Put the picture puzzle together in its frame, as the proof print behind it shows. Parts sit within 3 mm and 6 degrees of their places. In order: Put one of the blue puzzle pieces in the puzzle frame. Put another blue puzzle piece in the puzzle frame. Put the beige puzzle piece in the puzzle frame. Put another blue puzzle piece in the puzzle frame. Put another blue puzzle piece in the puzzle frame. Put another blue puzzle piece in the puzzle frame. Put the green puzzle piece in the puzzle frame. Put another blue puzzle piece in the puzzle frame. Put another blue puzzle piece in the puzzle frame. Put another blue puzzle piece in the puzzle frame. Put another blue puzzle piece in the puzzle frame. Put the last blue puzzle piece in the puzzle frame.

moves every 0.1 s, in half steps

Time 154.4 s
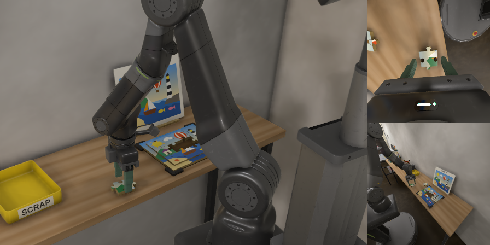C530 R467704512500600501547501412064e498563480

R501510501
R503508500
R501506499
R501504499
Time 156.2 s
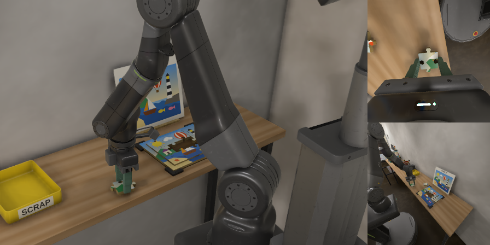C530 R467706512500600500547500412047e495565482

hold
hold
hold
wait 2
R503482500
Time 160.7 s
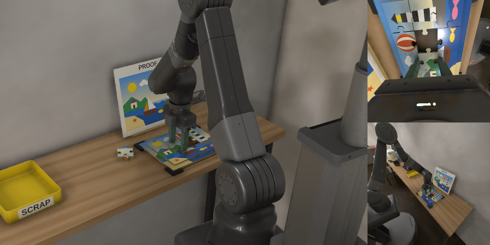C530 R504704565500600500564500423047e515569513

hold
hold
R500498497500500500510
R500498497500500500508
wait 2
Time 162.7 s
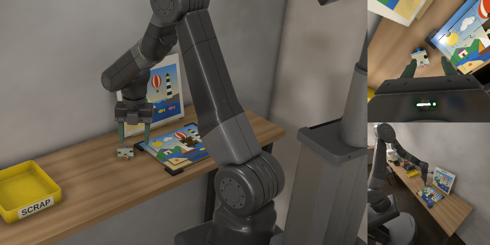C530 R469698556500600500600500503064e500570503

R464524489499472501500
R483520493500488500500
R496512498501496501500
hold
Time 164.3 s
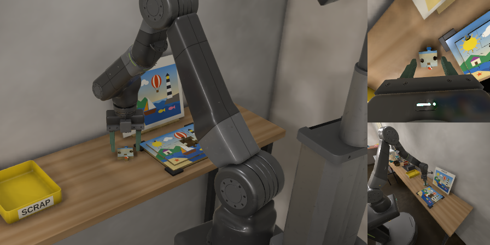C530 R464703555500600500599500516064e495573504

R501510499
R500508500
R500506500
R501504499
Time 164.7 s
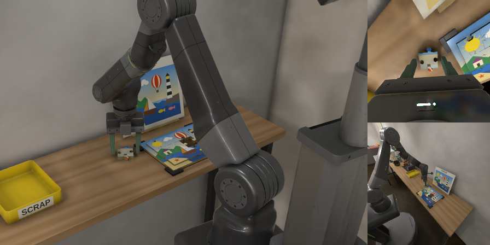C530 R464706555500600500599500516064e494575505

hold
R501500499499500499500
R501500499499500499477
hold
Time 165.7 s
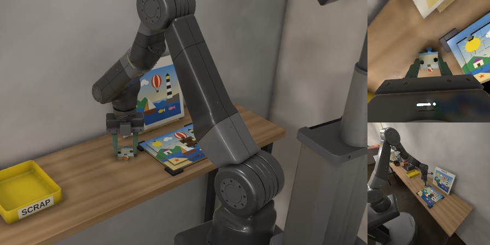C530 R464706555501600500599500516047e494575505

hold
R501498499500500500504
hold
hold
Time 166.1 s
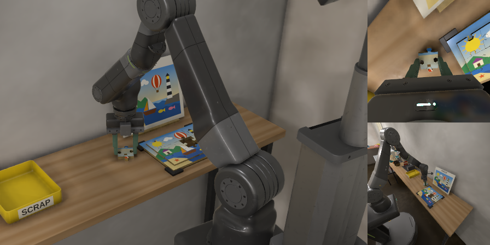C530 R464706554500600500599500516047e494575505

hold
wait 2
R503484500500502500500
R507468502500508500500
R524460509501534501500
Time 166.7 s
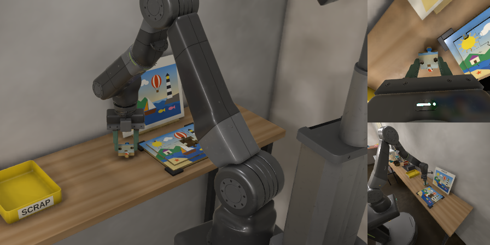C530 R464703555500600500599500514047e495573504

R543462515501564501500
R557468519503582503500
R561476521503588503500
R562484522504590504500
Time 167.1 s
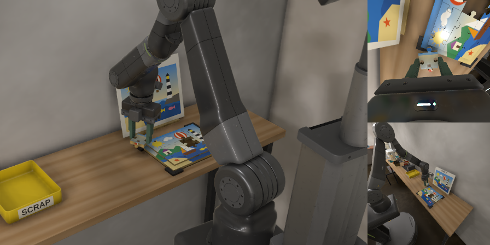C530 R475696559499600502591502459047e504568503

R561490524502592506500
R562492522502592506500
R561494521501592504500
R563496519497592503500
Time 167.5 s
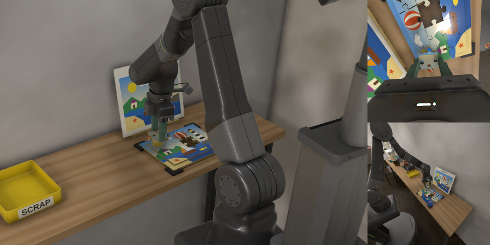C530 R488695564497600505543506410047e511566505

R561498521496592501500
R561502521496592501500
R561504518494590500500
R561508518496588498500
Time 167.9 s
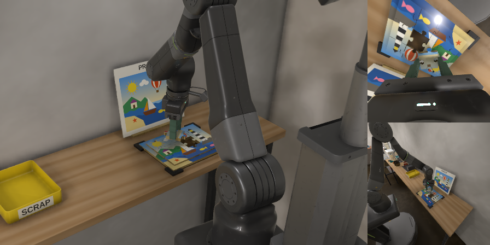C530 R503695569498600502468501405047e517566509

R556512518496582498500
R547516514497570500500
R539520511499556499500
R524520506499536499500
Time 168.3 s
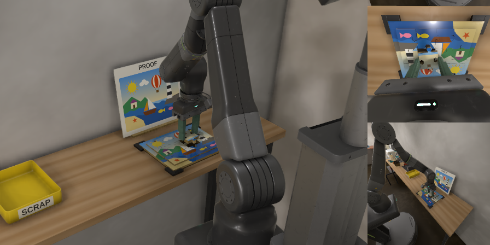C530 R513699572500600500427500431047e520568514

R513518502500520500500
R506510500
hold
hold
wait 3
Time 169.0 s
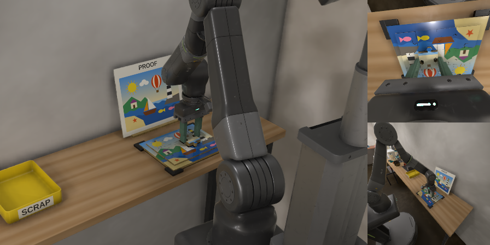C530 R514701573500600500424500435047e520570516

R497498497
hold
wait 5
R501500499
hold
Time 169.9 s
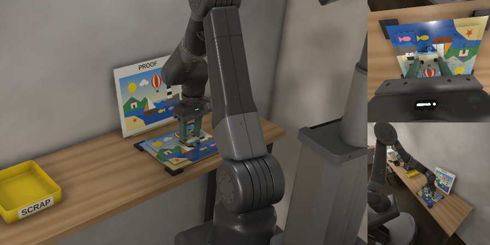C530 R513701573500600500424500435047e520570516

R501504499
R501506499
R500506500
R500506500
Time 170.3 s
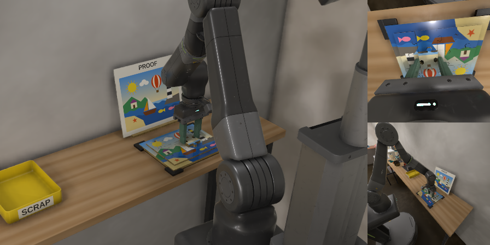C530 R513703573500600500424500435047e520570517

R500506497
R500506497
hold
hold
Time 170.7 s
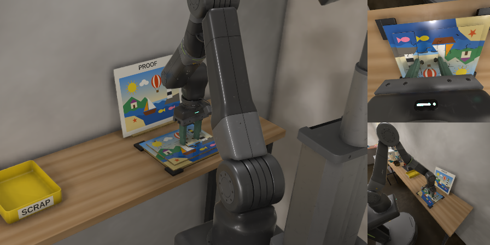C530 R513704573500600500424500435047e519571518

hold
R501498499500500500510
R501498499500500500508
hold
hold
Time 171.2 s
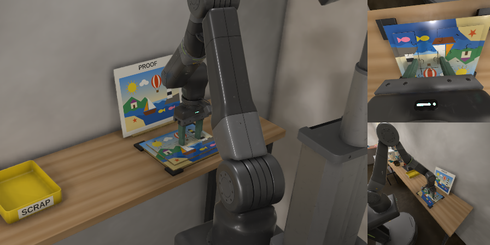C530 R513704573500600500424500435056e519571518

hold
hold
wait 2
R500482497
R500460497503500500500
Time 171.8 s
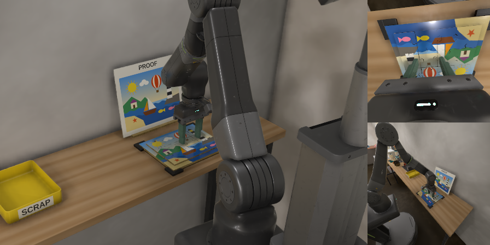C530 R513703573500600500424500435055e520570517

R500430500504500502500
R500410500507500502540
R500400503514500504540
R498400504524500506540
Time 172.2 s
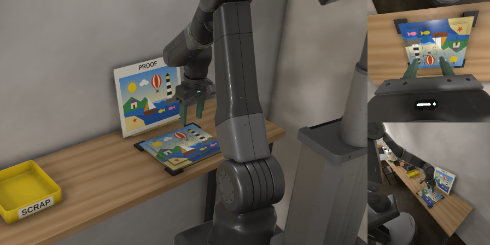C530 R513682574497600509424504435055e525562504

R497416505534500508540
R495438507540500510540
R497466505535500509527
R498484504525500507500
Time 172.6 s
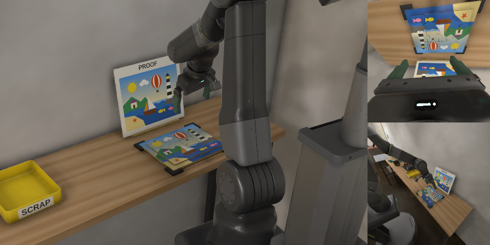C530 R513671575491594534423515438110e531555488

R500496503514500504500
hold
R500500500
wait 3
R501500499
hold
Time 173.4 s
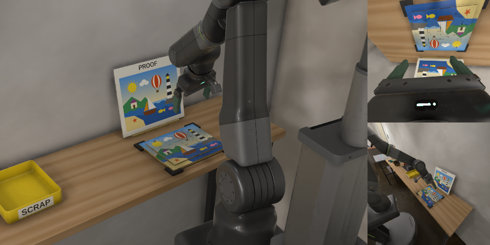C530 R513671575490592538423517439110e532555486

hold
R500500500
hold
hold
R501498499
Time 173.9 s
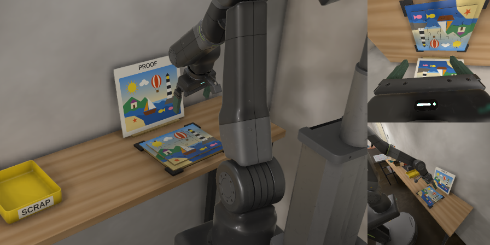C530 R513671575490592538423517439110e532555487

hold
hold
hold
hold
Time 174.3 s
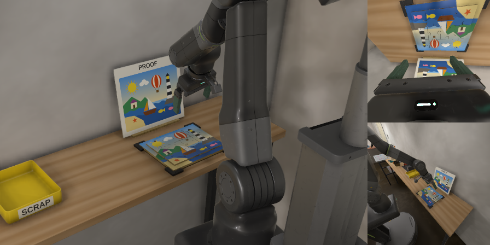C530 R513671575490592538423517439110e532555487

hold
hold
hold
hold
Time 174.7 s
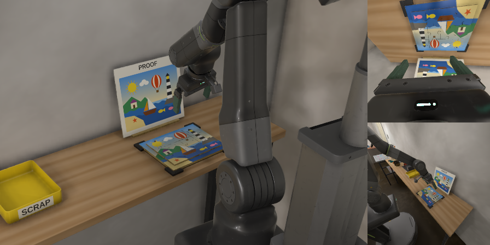C530 R513671575490592538423517439110e532555487

done
